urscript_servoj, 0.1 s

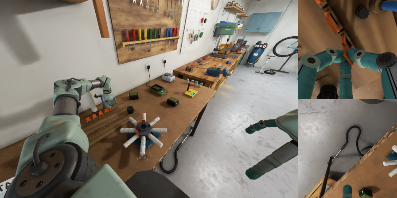R joints 110 32 -73 117 -110 133 133, 366 -115 374, 0 0 -100, 0 100 0, 142, tips 0 -82 147, 71 41 147, -71 41 147. L joints 94 74 -118 55 -104 80 41, 410 715 82, 1 11 -99, 12 99 12, 0, tips 0 9 145, 5 -6 144, -5 -6 143. Torso joints 452. Base. Head 38 36. Camera 95 56 633, 64 49 -59, 61 -79 0
servoj([1.9166, 0.5501, -1.2756, 2.0473, -1.9277, 2.3183, 2.3290]) # right
rq_move(0) # right
set_thumb([0.000, -0.082, 0.147]) # right
set_index([0.071, 0.041, 0.147]) # right
set_middle([-0.071, 0.041, 0.147]) # right
servoj([1.6476, 1.2942, -2.0657, 0.9650, -1.8117, 1.3987, 0.7087]) # left
rq_move(255) # left
set_thumb([0.000, 0.009, 0.145]) # left
set_index([0.005, -0.006, 0.144]) # left
set_middle([-0.005, -0.006, 0.143]) # left
set_torso([0.452])
set_base([0.000, 0.000, 0.0000])
set_head([0.6606, 0.6296])

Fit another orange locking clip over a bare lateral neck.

servoj([1.9165, 0.5513, -1.2749, 2.0487, -1.9274, 2.3183, 2.3295]) # right
servoj([1.8087, 1.3627, -2.0797, 1.1521, -1.9747, 1.5413, 0.7642]) # left
rq_move(183) # left
set_thumb([0.000, -0.021, 0.121]) # left
set_index([-0.028, 0.017, 0.107]) # left
set_middle([0.027, 0.015, 0.108]) # left
